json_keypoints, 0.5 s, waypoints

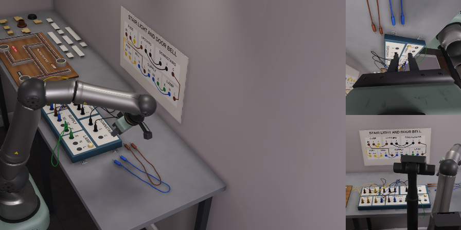R 429 -72 161, -19 53 -82, -94 -34 0, 26. Base. Camera -151 -1177 1168, 49 64 -59, 83 -55 9
{"arm": {"points": [452.2, -136.2, 259.4, 450.4, -64.4, 160.6, 407.5, -79.7, 160.8]}, "base": [0.0, 0.0, 0.000]}

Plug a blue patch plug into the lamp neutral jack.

{"arm": {"points": [474.1, -221.7, 148.1, 463.7, -122.6, 77.4, 420.7, -137.7, 77.3]}, "base": [0.0, -0.1, 0.000]}
